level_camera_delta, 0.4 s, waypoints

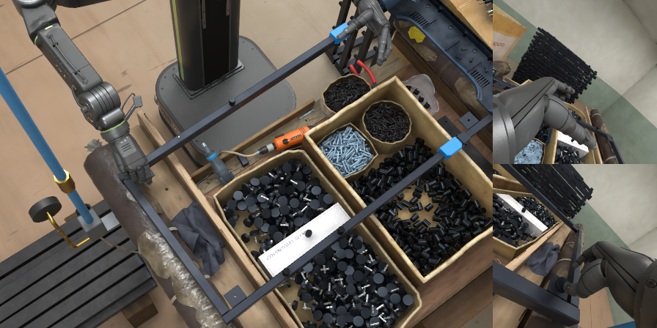R -192 1373 546, 14 97 -22, 51 -26 -82, 17, tips 11 19 104, 13 62 106, 6 36 62, -8 34 55, -18 33 50. L 286 1169 769, -54 16 -82, -83 2 55, 81, tips 13 10 103, 18 -89 104, 3 -89 105, -11 -90 102, -24 -88 86. Camera 1590, 3 92 39, 100 -3 0

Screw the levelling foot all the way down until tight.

R500496501502498501507t502493501i500500500m500500500r500500500l501501500 L500500500500500500500
